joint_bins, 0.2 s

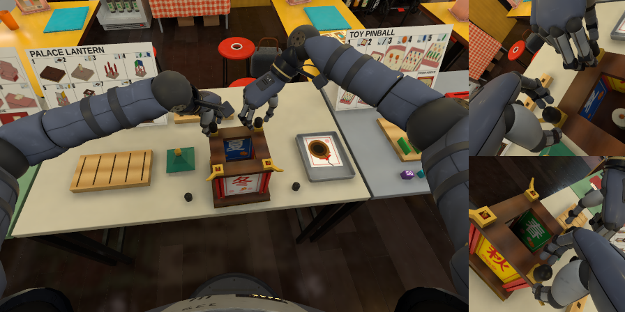R joints 73 24 -75 67 109 -82 -77, 559 -69 219, 0 0 -100, -42 91 0, 37, tips 15 21 124, 24 73 126, 7 73 126, -10 40 66, -22 39 59. L joints 66 35 -75 109 44 -73 51, 541 61 220, 0 0 -100, -93 37 0, 38, tips 15 -20 124, 24 -73 125, 6 -74 125, -10 -40 66, -21 -39 59. Torso joints 794. Base. Head 0 56. Camera 121 0 693, 56 0 -83, 0 -100 0

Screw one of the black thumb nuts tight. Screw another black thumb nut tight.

137 96 124 79 127 73 44 88 129 131 128 128 125 127 128 126 127 128 128 128 128 128 128 123 104 131 125 96 65 207 93 128 125 128 128 129 128 128 130 128 128 128 128 128 128 128 128 128 128 128 128 128
